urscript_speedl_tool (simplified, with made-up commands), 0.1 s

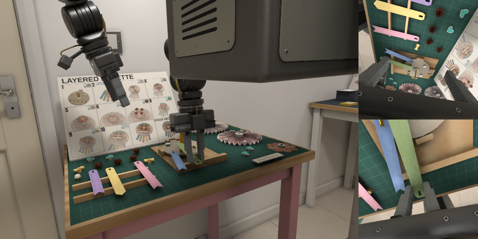R 32 233 565, 5 99 -13, 94 0 34, 22. L -167 75 609, 28 95 15, -45 -1 89, 110. Base. Camera 279, -1 22 97, 100 5 0

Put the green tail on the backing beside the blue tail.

right: speedl(in_tool([0.005, 0.000, -0.041, 0.01, 0.10, -0.53]), a=5)
right: rq_move(211)
left: speedl(in_tool([0.000, 0.000, 0.000, 0.00, 0.00, 0.00]), a=5)
left: rq_move(0)
set_base([0.000, 0.000, 0.00])
